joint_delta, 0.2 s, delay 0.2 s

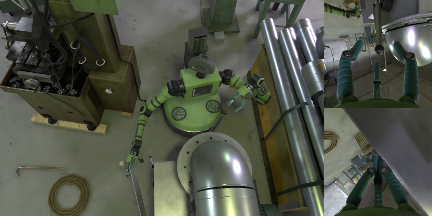R joints 8 51 10 72 24 -28 35, 559 -679 399, 79 -49 -37, 57 80 16, 3. L joints 91 36 -19 113 101 -95 41, 395 85 845, 42 -79 -46, 76 58 -30, 74. Torso joints 208. Camera 1004 -455 2234, -45 7 -89, 21 98 -3

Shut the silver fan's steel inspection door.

R440400528736330317549503 L500500500501500500500500
